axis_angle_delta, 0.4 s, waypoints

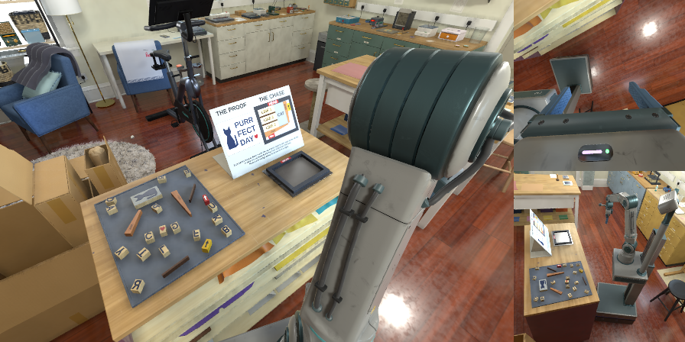R 275 -363 256, 0 0 -100, 0 -100 0, 110. Base. Camera 4 125 719, 72 -21 -67, -29 -96 0

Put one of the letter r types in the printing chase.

position: -0.1 0.0 0.0
base: 6.1 0.7 12.8
